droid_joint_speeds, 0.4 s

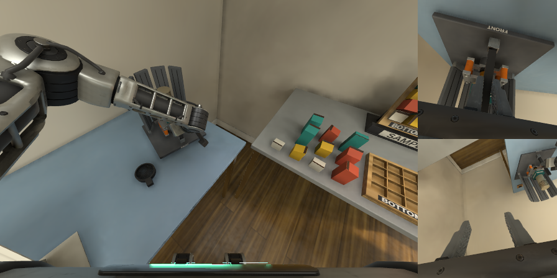R joints 135 58 -110 55 128 -85 142, 537 -406 534, 53 46 -71, -65 76 1, 59. L joints 94 11 -126 92 54 -80 -50, 531 121 121, 57 41 -71, -58 81 1, 15. Torso joints 468. Base. Head 0 50. Camera 117 0 537, 64 0 -77, 0 -100 0

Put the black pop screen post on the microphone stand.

[0.00, 0.00, 0.00, 0.00, 0.00, 0.00, 0.00, 0.46, -0.01, 0.00, -0.01, -0.01, -0.01, 0.01, 0.00, 0.93, -0.001, 0.000, 0.000, 0.000, 0.00, 0.00]
